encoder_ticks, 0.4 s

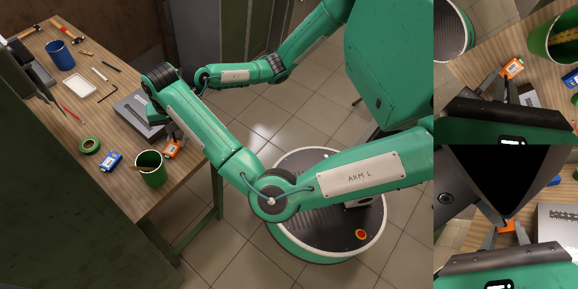R joints 23 13 -22 99 -134 70 152, 646 -52 20, 43 64 -64, 83 -56 -1, 39. L joints 62 1 -59 70 -129 106 148, 650 -49 66, 1 1 -100, 100 4 1, 7. Torso joints 607. Base. Camera 576 446 722, -6 -55 -83, -99 15 -2
2314,2191,1795,3171,523,2848,3775,39,2757,2058,1378,2846,580,3249,3733,7,607,0,0,2048

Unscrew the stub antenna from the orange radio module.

2315,2190,1794,3170,522,2851,3777,30,2757,2059,1377,2846,581,3248,3727,22,607,0,0,2048
